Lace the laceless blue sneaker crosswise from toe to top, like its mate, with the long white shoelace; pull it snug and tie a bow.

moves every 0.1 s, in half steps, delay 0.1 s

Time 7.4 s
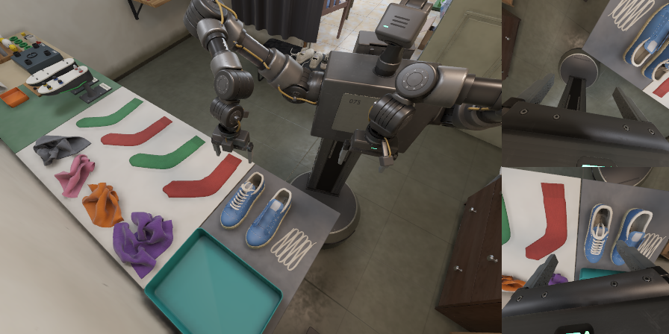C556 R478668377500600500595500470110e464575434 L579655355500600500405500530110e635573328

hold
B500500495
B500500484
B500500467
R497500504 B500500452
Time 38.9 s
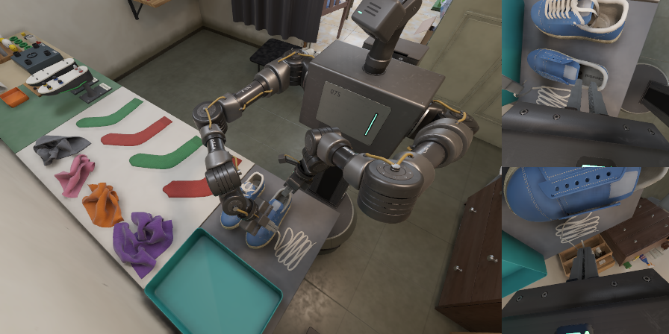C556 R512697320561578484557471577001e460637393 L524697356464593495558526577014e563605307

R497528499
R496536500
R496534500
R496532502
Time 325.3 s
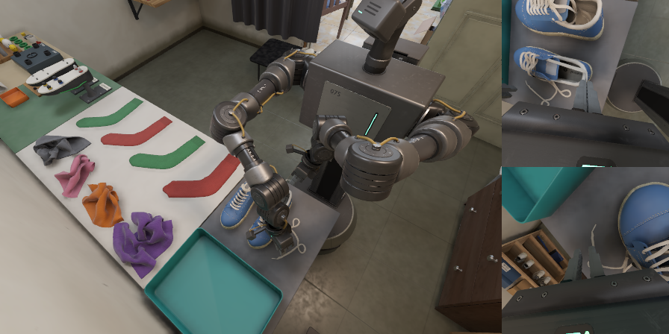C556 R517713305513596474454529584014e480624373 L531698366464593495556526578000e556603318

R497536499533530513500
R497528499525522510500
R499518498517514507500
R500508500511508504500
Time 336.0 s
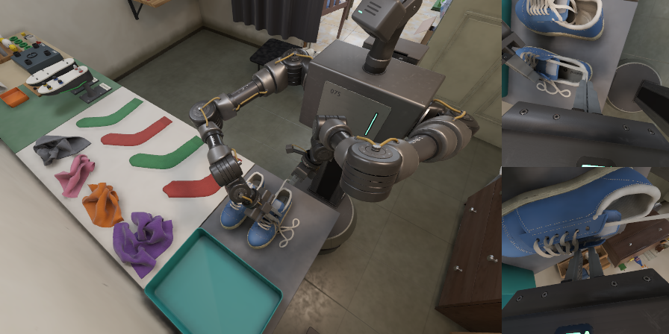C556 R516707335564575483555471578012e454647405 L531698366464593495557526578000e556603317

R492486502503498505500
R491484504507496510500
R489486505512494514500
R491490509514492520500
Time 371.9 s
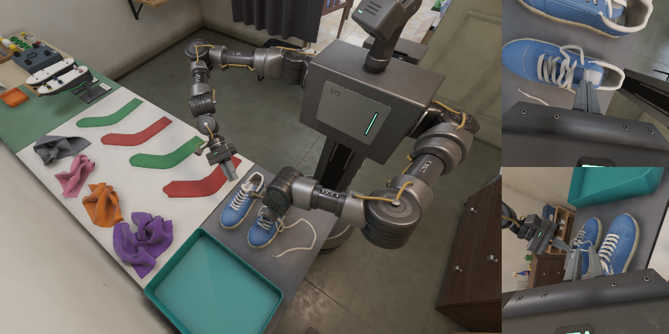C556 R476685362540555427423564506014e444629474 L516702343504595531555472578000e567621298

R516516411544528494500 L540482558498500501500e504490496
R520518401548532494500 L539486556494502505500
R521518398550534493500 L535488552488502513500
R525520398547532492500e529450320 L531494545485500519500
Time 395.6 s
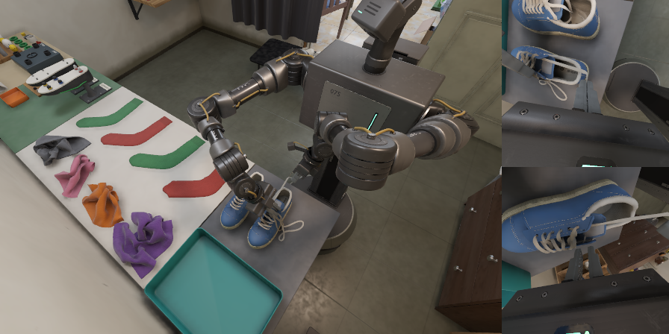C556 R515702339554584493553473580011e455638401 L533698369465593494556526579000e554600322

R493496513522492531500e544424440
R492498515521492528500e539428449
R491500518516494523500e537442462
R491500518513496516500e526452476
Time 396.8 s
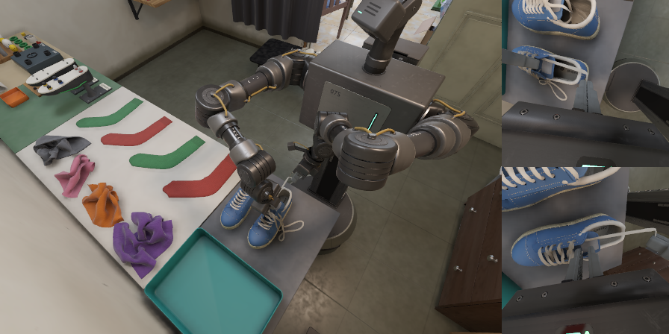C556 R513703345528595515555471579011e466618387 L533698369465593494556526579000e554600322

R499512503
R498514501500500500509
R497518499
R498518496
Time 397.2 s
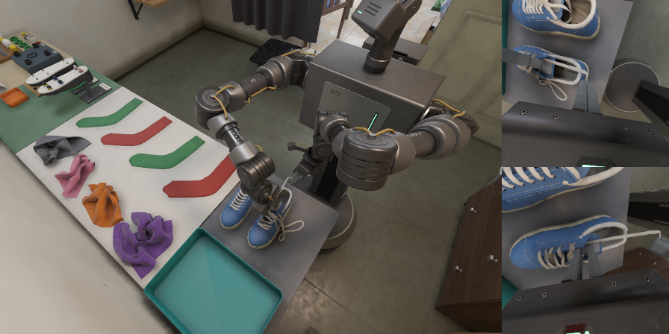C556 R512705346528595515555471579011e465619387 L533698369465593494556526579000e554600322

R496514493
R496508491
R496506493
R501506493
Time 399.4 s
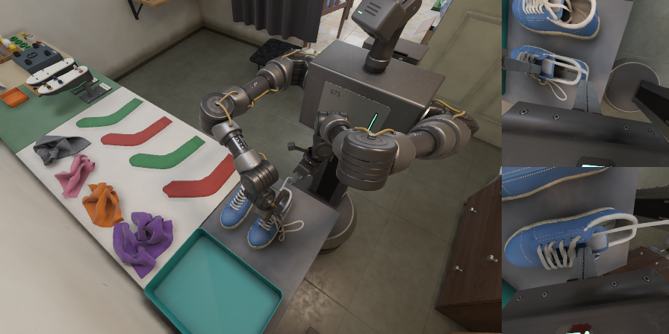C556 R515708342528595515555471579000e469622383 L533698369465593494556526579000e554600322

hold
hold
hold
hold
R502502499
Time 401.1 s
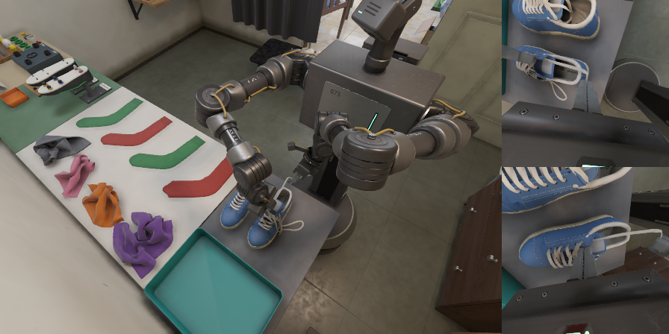C556 R509702344528595515555471579000e466618387 L533698369465593494556526579000e554600322

R461434511 L501498497
R456432515497500499500 L502496495
R448434521490500498500 L504492485503500501500
R445440530480500496500 L504484471505500502500
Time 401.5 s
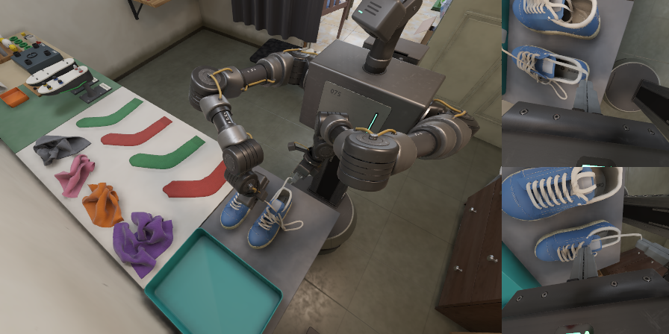C556 R501689346528595514555472579000e464606392 L533697368464593494556526579000e555600322

R442452540468500494500 L506474454510502502500
R440460550457500490500 L509466437513502503500
R436468556450500489500 L513460424515502504500
R436470559444500490500 L517456418518502504500
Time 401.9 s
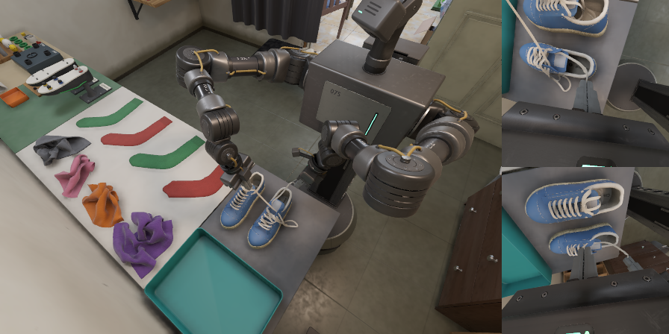C556 R489680354533594492554489583000e451603415 L535692359463593501556522580000e564599308

R435472562444502490500 L524458414519502506500
R433472563448502490500 L531458411522502509500
R428474563456502493500 L536460411523502511500
R426480562467500496500 L538460407524502513500e691540422
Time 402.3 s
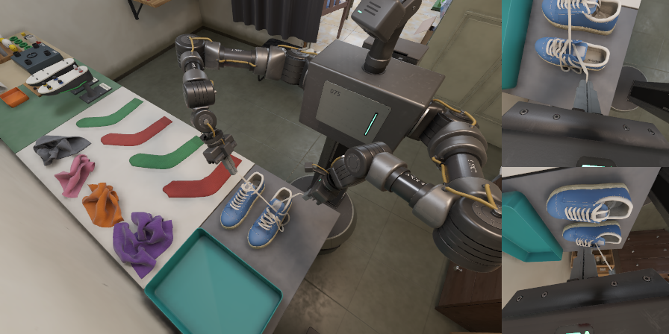C556 R476674366538583459555516582000e442612453 L539684342459590514557513581000e592603284

R419486563479500499500 L541462408524502513500e691542443
R417492562492502502500 L541464408524502513500e680540466
R412494562500502504500 L544472413521502510500
R411498564503502505500 L548484418516502505500
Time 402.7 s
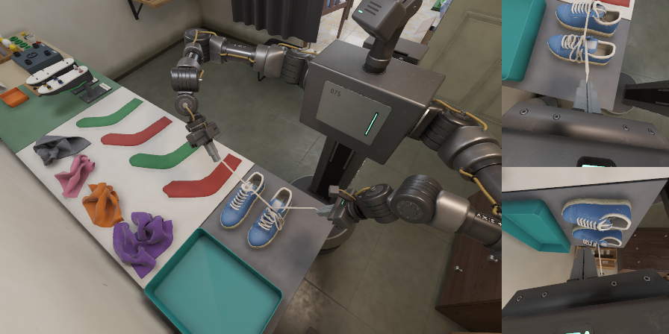C556 R460672378538577448555526579000e445618475 L548676324452583528557505582000e629611272

R409498563505502506500 L556500425
R411498564505502506500 L563520433502500495500
R412502562506502508500e506484513 L568538439497500490500
R416512560506504508500 L571550445494500487500
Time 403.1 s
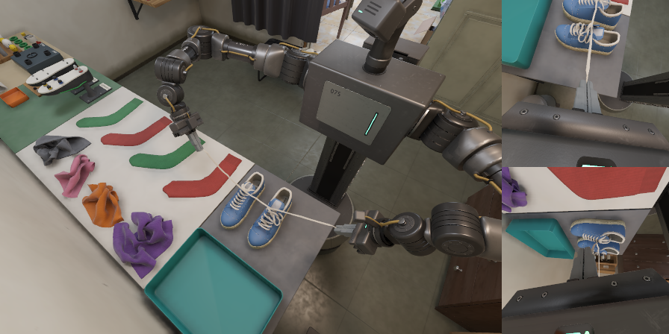C556 R443671390534579450555527579000e447618482 L559677310452581533558501582000e651616272

R420528555509504509500 L572560446490500485500
R429546551509504509500 L569566450488500486500
R436562546509502509500 L564568454488500486500e535512507
R440576541507502510500 L561564456491498487500
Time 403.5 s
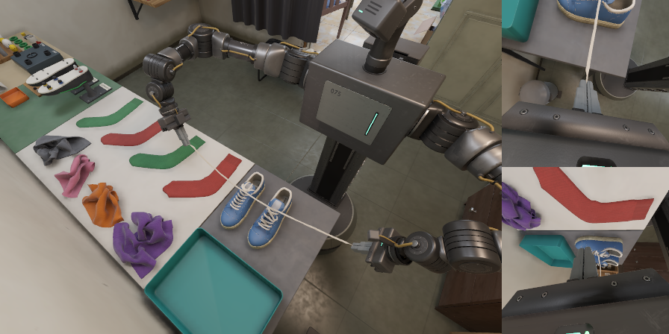C556 R428677401529583452555526579000e447617483 L572689300460587528558500582000e660620274

R446578536507504510500 L552554461493498490500
R448574535507504510500 L545544469494500492500
R454564534506504508500 L536532478495500494500
R461550529504502507500 L523518484
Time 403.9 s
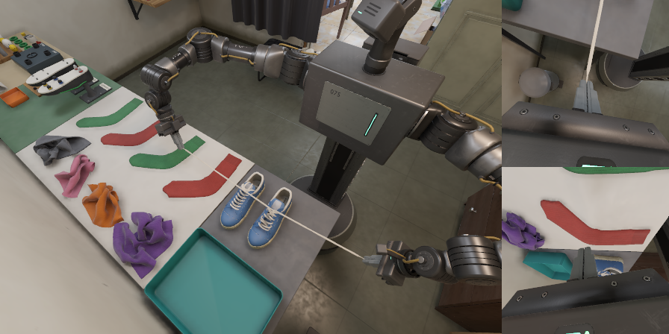C556 R417692408523587456555526579000e447621482 L582699293465591524558501582000e666623276

R470536521503502505500 L513508491
R479522515
R488510508 L502500499
hold
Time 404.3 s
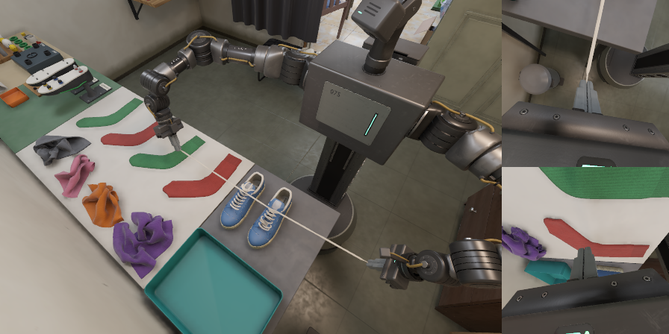C556 R412699412520588457555526579000e446623481 L585701292466591523557501582000e668624277

R500500500
hold
R500500500
hold
R498498501 L502500499
R492498506 L510498493
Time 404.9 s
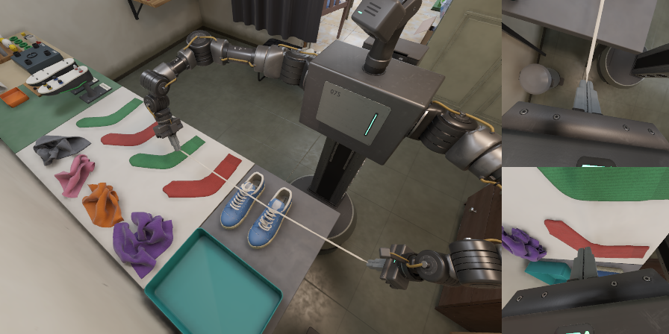C556 R411699412520588457555526579000e446624480 L585701292466591523557501582000e668624277

R484498513 L516498487
R486498512 L515498490
hold
hold
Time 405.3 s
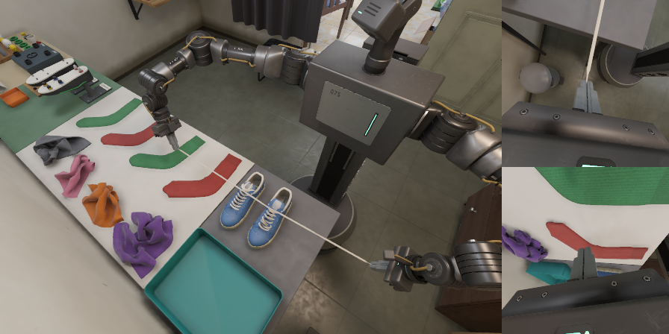C556 R409699414520588457555526579000e446623479 L587701290466591523557501582000e670624277

hold
hold
hold
hold
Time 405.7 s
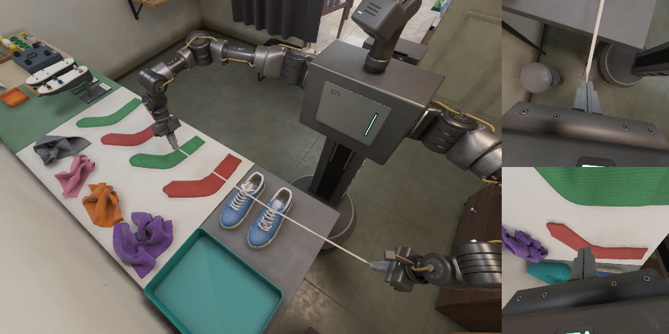C556 R409699414520588457555526579000e446623479 L587701290466591523557501582000e671624278

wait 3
R498500501 L502500499
R492500506 L510498493
R483498511 L518498487
R485498510 L514498488
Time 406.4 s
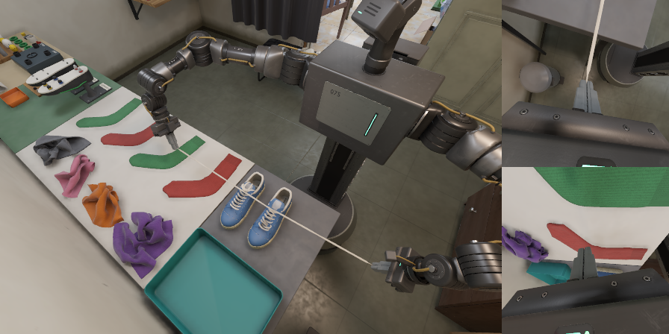C556 R408699415520588457555526579000e445623479 L588701289466591523557501582000e671624278

L507500496
hold
hold
hold
hold
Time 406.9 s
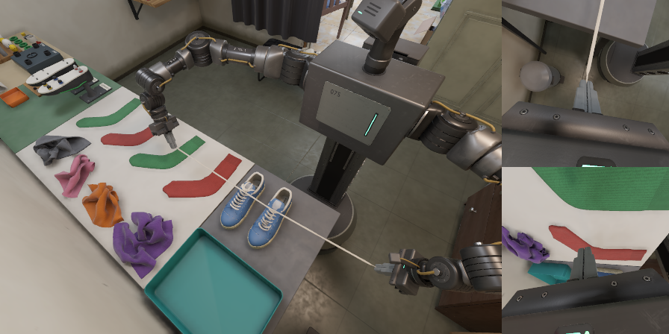C556 R407698415520588457555526579000e445623478 L590701288466591523557501582000e673624279

R490498507 L510498493
R482498513 L518498487
R484498513 L516498487
hold
hold
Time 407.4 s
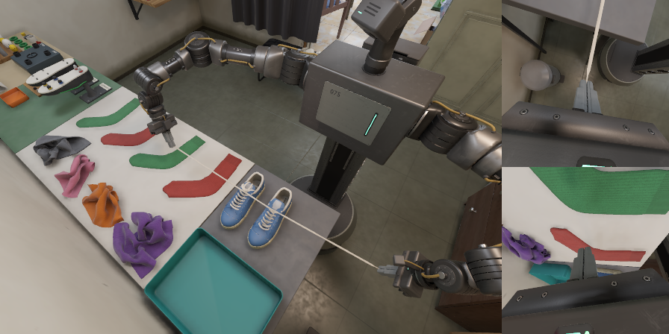C556 R404698417520588457555526579000e445623477 L592700287466591523557501582000e675625280

hold
hold
hold
hold
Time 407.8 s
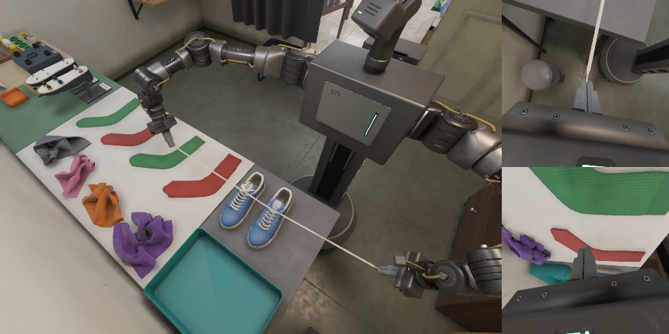C556 R404698417520588457555526579000e445623476 L592700286466591523557501582000e675625280

hold
R490500507 L510500493
R484498513 L519498488
R486498512 L519498488
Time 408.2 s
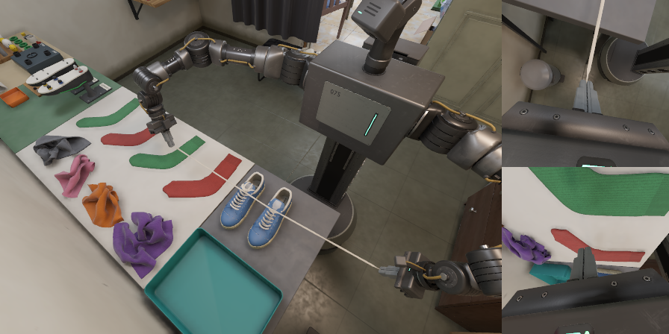C556 R403698418520588457555526579000e445623476 L593700286466591523557501582000e675625280

hold
R498500501
R498500501
hold
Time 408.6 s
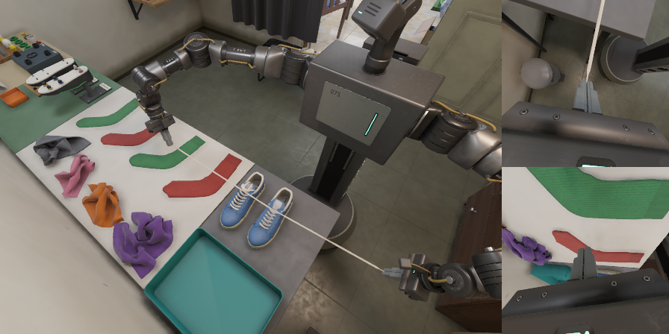C556 R402698419520588457555526579000e444622475 L595700285466591523557501582000e677625281

hold
R490498507 L510498493
R482498513 L518498487
R484498513 L516498487
L510500493
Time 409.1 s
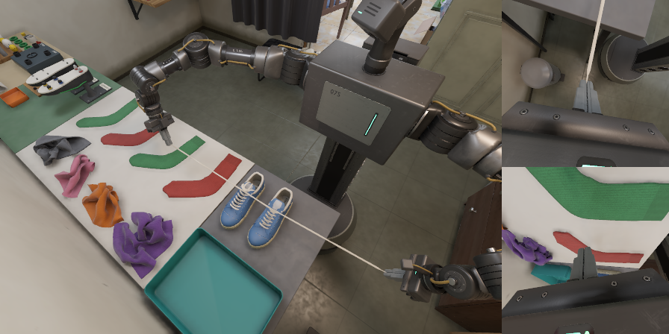C556 R400698420520588457555526579000e444622473 L596700284466591523558501582000e678625281

hold
hold
hold
R492498506 L506500495
R487498509 L508500494
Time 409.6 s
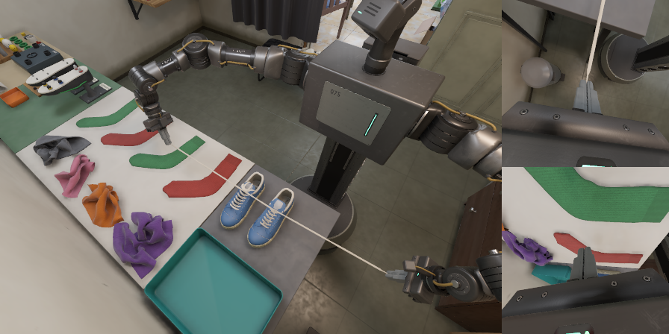C556 R400698421520588457555526579000e444622472 L596700283466591523558501582000e679625281

R487498509
L507498496
hold
hold
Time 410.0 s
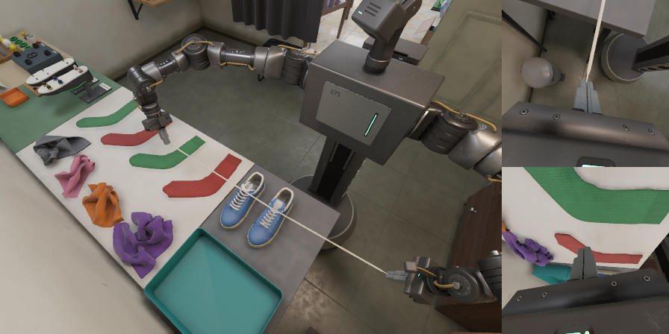C556 R398698421521588457555526579000e443622470 L597700283466591523558501582000e679625282

hold
R499494503498494505500 L503496496496506500500
R502486499496486511500 L499492498490514503500
R505476497492474515500 L494484501483526506500
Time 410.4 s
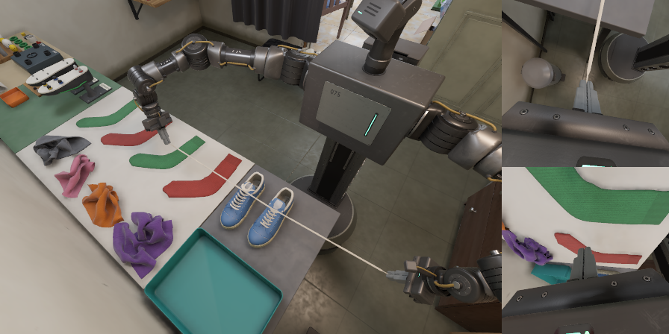C556 R399697421521588456553528580000e443622471 L597700283466591523560502580000e679625282

R511468495490464521500 L490478503478534509500
R517460489486452525500e508474525 L485472505470546513500e500482500
R521452485481442530500e511472530 L481468507465554515500
R524450481479438530500e510474524 L478464509462558517500
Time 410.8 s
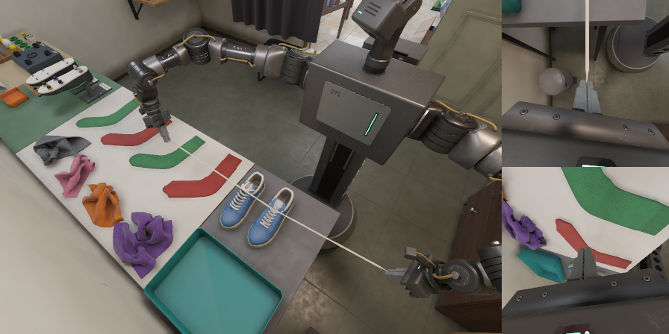C556 R401691419520587455526540588000e445619475 L594695284464592517577518561000e679624282

R527450482479438530500e510476520 L476464510463556516500
R528448479479438530500e509478518 L474464511464558518500
R529450481479440530500 L476466510464558518500
R529450481481440530500 L477464512464558518500
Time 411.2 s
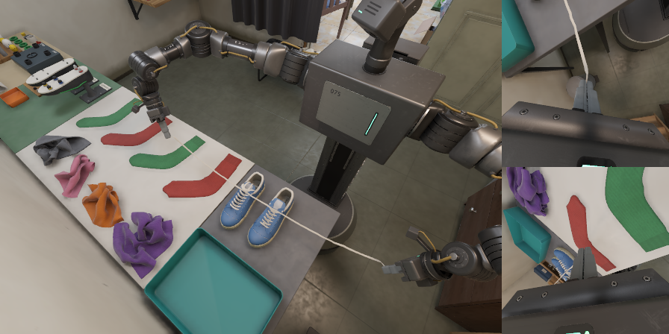C556 R406681416522585451479553582000e447614479 L589689285459591509590539521000e679621282

R530448483481438530500 L477464512464556518500
R529448481479438530500 L475464513464558518500
R529450481479438530500 L475464513464558518500
R531450482479438530500 L476464514463558516500
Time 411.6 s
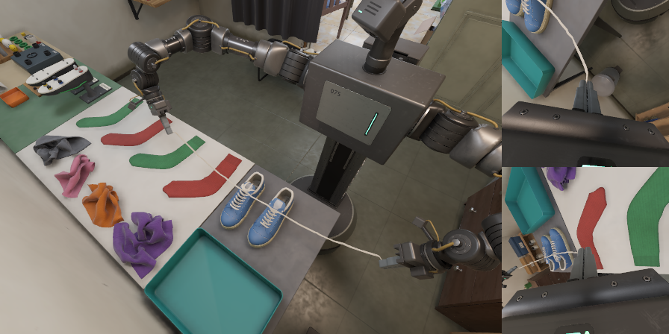C556 R412671412525583450439554558000e448610481 L585682288451587504584548475000e680620282

R532450484481438530500 L476464514463556516500
R533450486481440530500 L477464516464558518500
R531450487479438530500e508468498 L477464516464558518500
R531450487479438530500e510466497 L479466515464558518500
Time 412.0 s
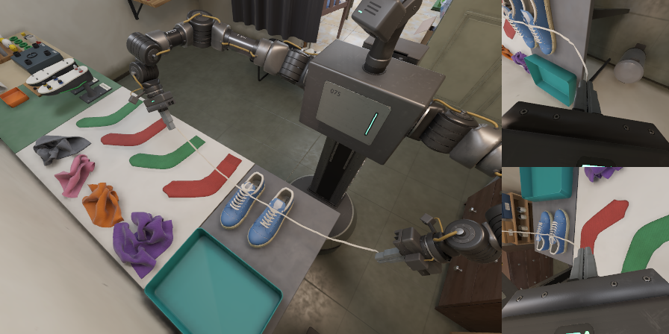C556 R418662409528582450412543520000e449606481 L580674291443582504561545435000e681619283

R531450487479438530500e510464493 L479464515464558518500e508492503
R531450487481440530500 L479466517464558518500
R531450487481440530500 L479466517464556518500
R533450486481442530500 L480466519464558518500
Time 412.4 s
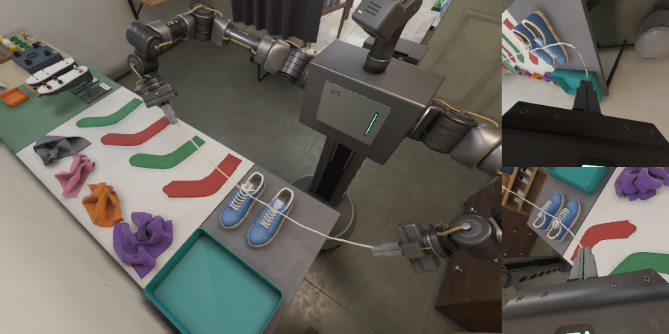C556 R424652407532581452406524477000e451599481 L576668294436577508525531408000e682618284

R534450483482446527500 L480464519464558518500
R535444476484456521500 L476460523468554521500
R536440469487466515500 L472454530476546523500
R538434459493480508500 L463444538486538530500
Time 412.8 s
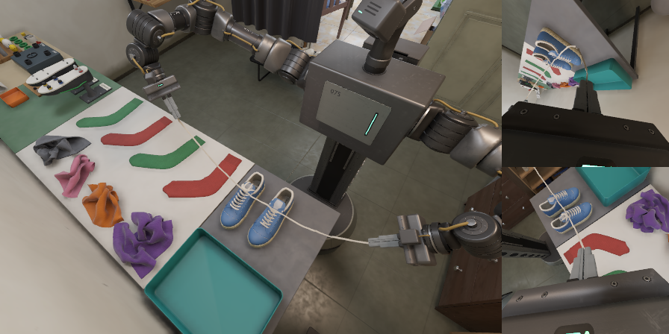C556 R430642403534582453416504445000e453593479 L572661298431571516487509401000e681618283

R538430450496492504500 L456434547495530534500
R540430446 L450424556505524538500
R541428444497502499500 L445416563511518539500e487498493
R540426442497504499500 L440412568516516541500e481496489
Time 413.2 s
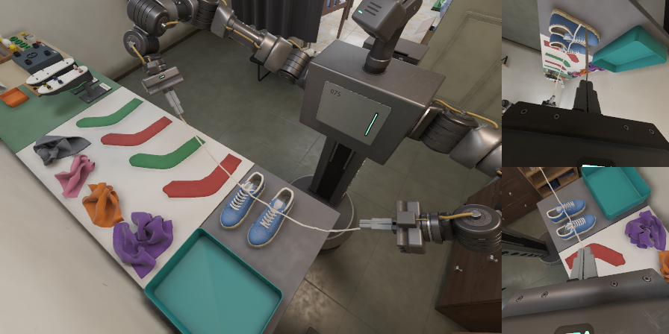C556 R438628393535581453420500440000e455586475 L563647307421555528467501406000e680618283

R538426443496504497500 L441416565518516540500
R538426443496504497500 L438422564517518538500
R540426442e521456462 L436430563516520532500
R540426442499504498500e529448463 L433444563515524526500
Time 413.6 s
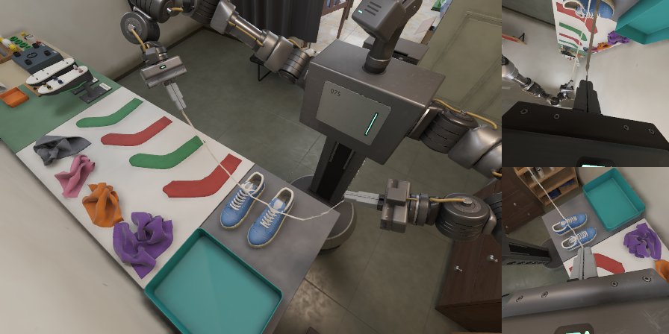C556 R446614382534580451418500442000e457579468 L551631320414530542456500410000e674618280

R538426443499504498500e532448462 L430456562514528520500
R539430445497504499500 L428466561512530514500
R541434444497504499500 L425472560508532512500
R544442445 L423476561510532511500
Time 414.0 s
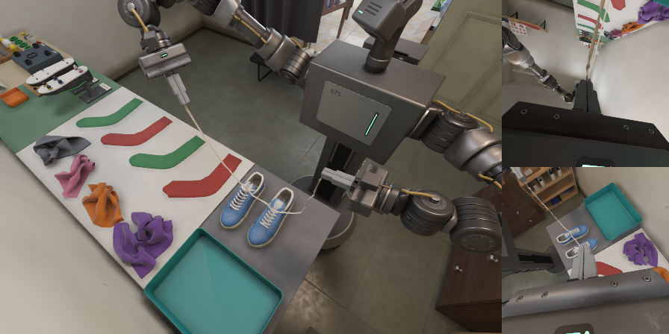C556 R454600371533579449417500444000e463569460 L537623332421515560440501420000e656618273

R544452445499502498500 L423476561510532511500
R547464445 L423476561509532509500e373508496
R550472448 L426476557509532509500e376502506
R551476450 L433478554508530507500
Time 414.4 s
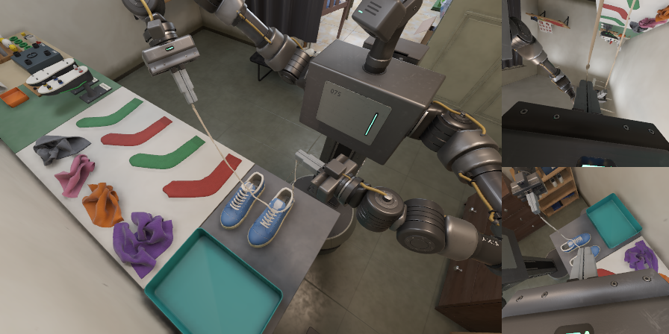C556 R463591360534579449416500445000e467563451 L522618343436507576424501436000e632620271

R551482450 L443484547506526508500
R552480447 L459486534505518506500
R554482446 L472492521504512503500
R554480446 L487494511
